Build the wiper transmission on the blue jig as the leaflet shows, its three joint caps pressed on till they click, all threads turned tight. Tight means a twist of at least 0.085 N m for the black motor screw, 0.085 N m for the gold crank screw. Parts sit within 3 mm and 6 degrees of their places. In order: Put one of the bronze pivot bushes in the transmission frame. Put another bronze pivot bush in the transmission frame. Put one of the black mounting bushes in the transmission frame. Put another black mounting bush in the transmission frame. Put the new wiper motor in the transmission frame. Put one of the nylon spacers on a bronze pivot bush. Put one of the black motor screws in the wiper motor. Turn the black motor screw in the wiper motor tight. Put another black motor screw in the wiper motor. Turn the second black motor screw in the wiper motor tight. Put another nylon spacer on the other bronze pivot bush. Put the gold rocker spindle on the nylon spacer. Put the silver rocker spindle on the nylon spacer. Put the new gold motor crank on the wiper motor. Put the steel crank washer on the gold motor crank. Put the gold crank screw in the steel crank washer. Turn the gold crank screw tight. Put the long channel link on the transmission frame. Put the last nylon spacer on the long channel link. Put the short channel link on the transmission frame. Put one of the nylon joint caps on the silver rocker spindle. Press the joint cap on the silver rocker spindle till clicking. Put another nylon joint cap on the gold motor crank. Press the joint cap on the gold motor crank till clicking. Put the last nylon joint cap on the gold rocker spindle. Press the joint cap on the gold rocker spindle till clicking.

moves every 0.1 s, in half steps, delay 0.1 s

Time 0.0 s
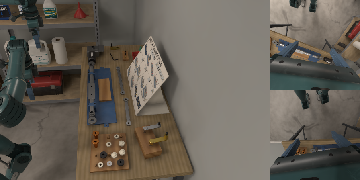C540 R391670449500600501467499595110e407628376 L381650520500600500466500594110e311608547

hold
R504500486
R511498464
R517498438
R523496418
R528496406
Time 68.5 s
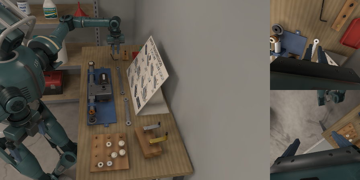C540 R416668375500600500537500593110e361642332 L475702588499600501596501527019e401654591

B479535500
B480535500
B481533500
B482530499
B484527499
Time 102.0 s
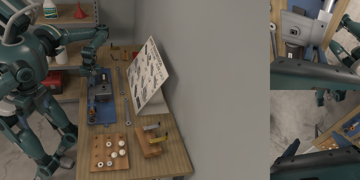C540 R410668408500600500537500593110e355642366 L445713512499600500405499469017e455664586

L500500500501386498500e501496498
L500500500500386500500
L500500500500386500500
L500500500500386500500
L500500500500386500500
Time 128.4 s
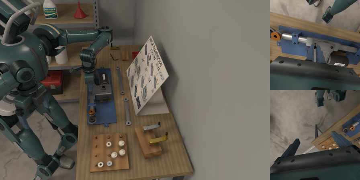C540 R410668408500600500537500593110e355642366 L448707494499600499485500599008e462659568

L500500500
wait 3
L502506501
L502510501
L500514500
L500512500
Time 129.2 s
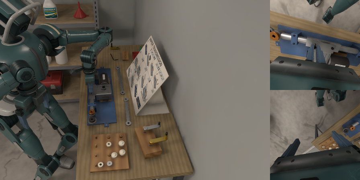C540 R410668408500600500537500593110e355642366 L448709494499600499485501599008e462660568

L500508500
hold
hold
hold
L500502500500510500500
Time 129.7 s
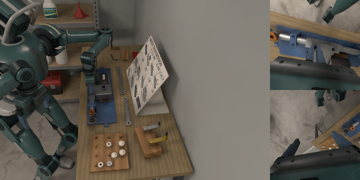C540 R410668408500600500537500593110e355642366 L448711494499600499485501599008e462661568

L500504500500522500500
L500506500500526500500
L500506500500524500500
L500504500501520498500
L500502500501514498500
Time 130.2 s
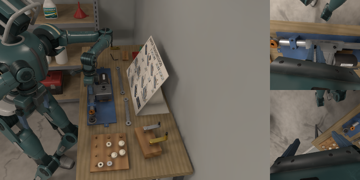C540 R410668408500600500537500593110e355642366 L448712494499600499503501600008e462662568

L500500500500508500500
hold
hold
L502502501500544500500
L502504501500590500500
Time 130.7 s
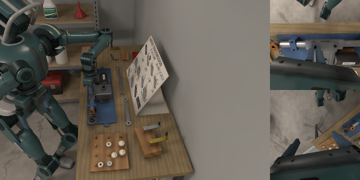C540 R410668408500600500537500593110e355642366 L448712494499600500513500599008e462662568

L502504501500606500500e500496500
L502504501500606500500
L502504501500606500500
L502504501500606500500
L502504501501608498500
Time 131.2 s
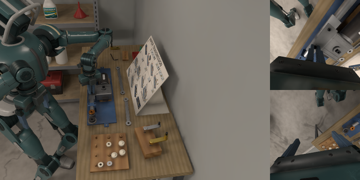C540 R410668408500600500537500593110e355642366 L448713494499600500590501544008e462662568

L502504501501608498500e501496503
L503504502500608500500
L503504502500606500500
L503504502501606498500
L503504502501606498500
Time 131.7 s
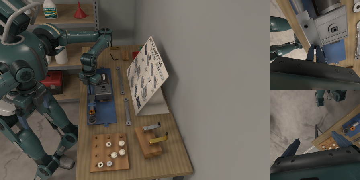C540 R410668408500600500537500593110e354642366 L448713494499600500585501448008e462662568

L503504502500608500500e500494500
L504504500500608500500
L504504500501606498500
L504504500499606497500
L504504500498608499500
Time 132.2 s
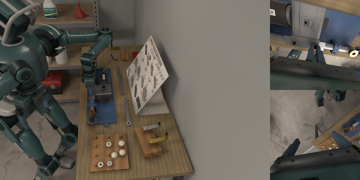C540 R410668408500600500537500593110e355642366 L447713494499600500502500400008e462662568

L504504500500608500500e500496504
L504504500500606500500
L504504500500606500500
L504504500498608499500
L503504499498604499500
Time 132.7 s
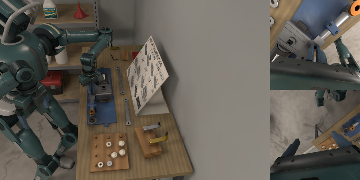C540 R410668408500600500537500593110e354642366 L448713495499600500417499445008e462661568

L503504499500584500500
L503504499500560500500
L503504499500532500500e501494503
L503504499500512500500
hold
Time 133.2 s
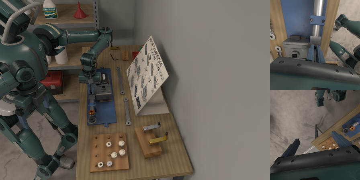C540 R410668408500600500537500593110e355642366 L448713495499600500400499500008e462661568

hold
L503504499498498499510
L503504499498498499509
hold
hold
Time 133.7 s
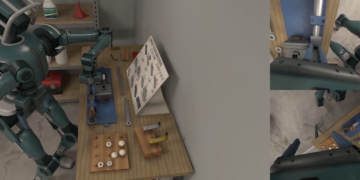C540 R410668408500600500537500593110e355642366 L448713494499600499400499500017e462661569

L500500500501492498500
L500498500501452498500
L498496499500410500500
L497496501500390500500
L499498502500386500500
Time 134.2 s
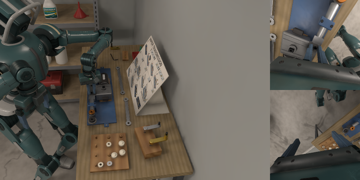C540 R410668408500600500537500593110e355642366 L448713494500600499406500466017e462661568

L500500500500386500500e501496503
L500502500500386500500
L501500498500386500500
L500500500500386500500
L500500500500386500500
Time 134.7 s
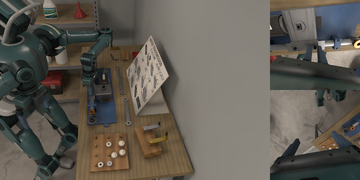C540 R410668408500600500537500593110e355642366 L448713494500600500495500400017e462661568

L500500500500386500500e501496503
L500500500500386500500
L500500500500386500500
L500500500500386500500
L500500500500386500500
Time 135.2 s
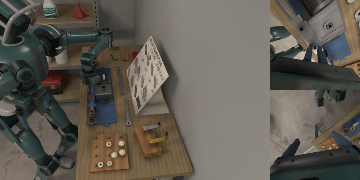C540 R410668408500600500537500593110e355642366 L448713495500600500585500448017e462662568

L500500500500386500500e500498500
L500500500500386500500
L500500500500386500500
L500502500500384500500
L500500500500386500500e501496503
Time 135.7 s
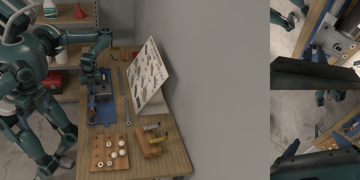C540 R410668408500600500537500593110e355642366 L448713495500600500587500550017e462662568

L500500500500386500500
L500500500500386500500
L500500500500386500500
L500500500500386500500
L500500500500386500500
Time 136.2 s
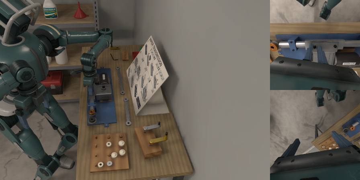C540 R410668408500600500537500593110e355642366 L448713495500600500498500600017e462662568

L500500500500386500500e499496497
L500500500500390500500
L500500500500410500500
L500500500500434500483
L500500500500464500500
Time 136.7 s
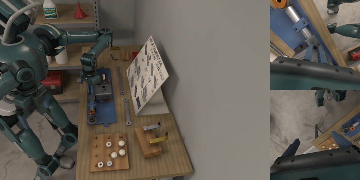C540 R410668408500600500537500593110e355642366 L448713495499600500418499557016e462662568

L500500500
hold
L501500498498508499500
L501500498498548499500
L501500498500590500500
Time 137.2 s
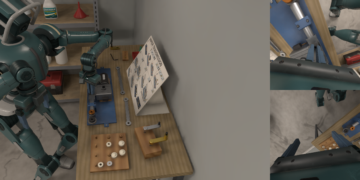C540 R410668408500600500537500593110e355642366 L448713495499600500416500554009e462663568

L500500500500610500500e500496500
L500500500500612500500
L500500500500614500500
L500500500500614500500e501496503
L500500500500614500500
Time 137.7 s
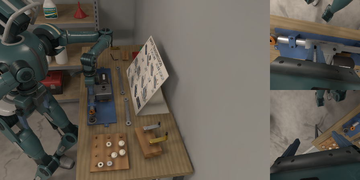C540 R410668408500600500537500593110e355642366 L448713494499600500502500600009e462663568

L500500500500614500500
L500500500500614500500
L499500502500614500500
L499500502500614500500e500494500
L501500503500614500500
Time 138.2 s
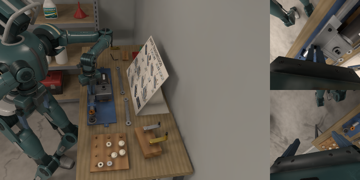C540 R410668408500600500537500593110e355642366 L448713494500600499589501546009e462663568

L501500503500614500500
L501500503500614500500
L502500501501614498500e500494496
L502500501501614498500
L502500501500614500500
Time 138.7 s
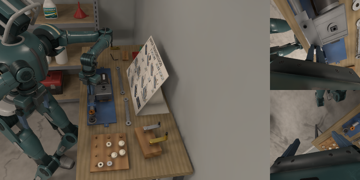C540 R410668408500600500537500593110e355642366 L448713494500600500583500444009e462662568

L502500501500614500500
L502500501500612500500e500496500
L502500501500612500500
L502500501500614500500
L502500501498614499500
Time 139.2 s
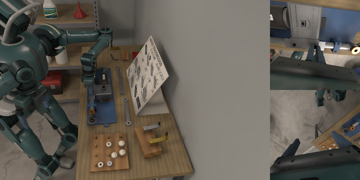C540 R410668408500600500537500593110e355642366 L447713494499600500502500400009e462662568

L503500499498614499500e499494497
L503500499500614500500
L503500499500614500500
L503500499498610499500
L503500499498590499500
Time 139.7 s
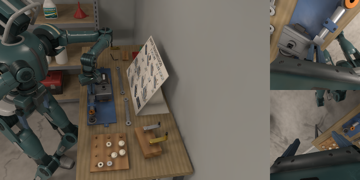C540 R410668408500600500537500593110e355642366 L448713495499600500409499459009e462661568

L501500498500564500500
L501500498500536500500
Le501490503
hold
hold
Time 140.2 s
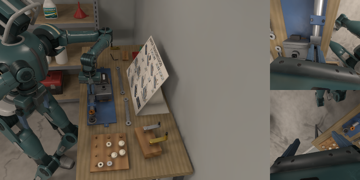C540 R410668408500600500537500593110e355642366 L448713495499600500400499499009e462661568

L501500498500498500510
L501500498500498500508
hold
hold
L499500502500492500500
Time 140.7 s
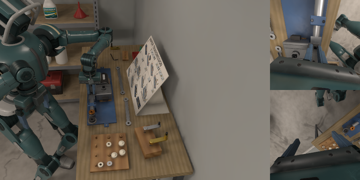C540 R410668408500600500537500593110e355642366 L448713494499600500400499498017e462661568

L500500500498454499500
L500500500498410499500
L500500500500390500500
L500500500502388501500
L500500500500386500500
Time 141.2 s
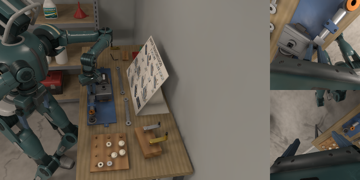C540 R410668408500600500537500593110e355642366 L448713494499600500422499437017e462661569

L500500500500386500500
L500500500500386500500e500498500
L500500500500386500500
L500500500500386500500
L500500500500386500500e500500500
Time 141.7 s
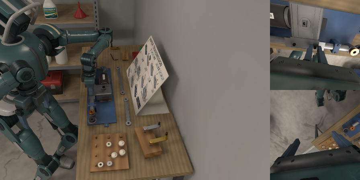C540 R410668408500600500537500593110e355642366 L448713494500600499517499402017e462662569

L500500500500386500500
L500500500500386500500
L500500500502388501500e501500498
L500500500502386501500
L500500500500386500500
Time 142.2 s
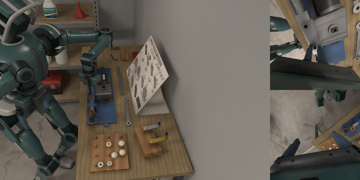C540 R410668408500600500537500593110e355642366 L448713495499600500594501467017e462662568

L500500500500386500500e500496500
L500500500500386500500
L501500498500386500500
L500500500500386500500
L500500500500388500500
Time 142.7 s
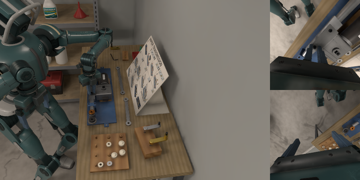C540 R410668408500600500537500593110e355642366 L448713494499600500574501567017e462662568

L500500500500386500500
L500500500500386500500e500496500
L500500500500386500500
L500500500500386500500
L500500500500386500500
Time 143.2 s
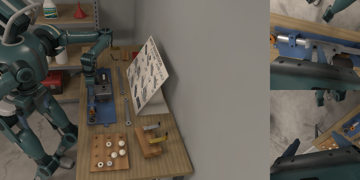C540 R410668408500600500537500593110e355642366 L448713494499600500477500597017e462662568

L500500500500390500500
L500500500500410500500
L500500500500436500483e500494500
L500500500500466500500
L500500500500488500500
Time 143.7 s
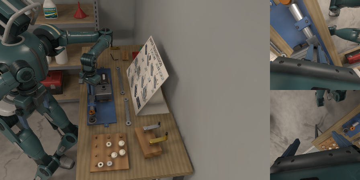C540 R410668408500600500537500593110e355642366 L448713494499600500414499551010e462663568

hold
L500500500500508500500
L500500500500548500500
L500500500500590500500
L500500500500610500500
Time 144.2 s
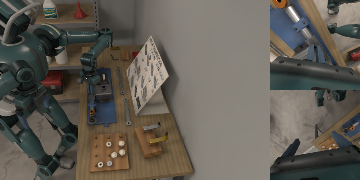C540 R410668408500600500537500593110e355642366 L448713495499600500427500568009e462662568

L500500500500614500500
L500500500500614500500e501494503
L500500500500614500500
L500500500500614500500
L500500500500614500500
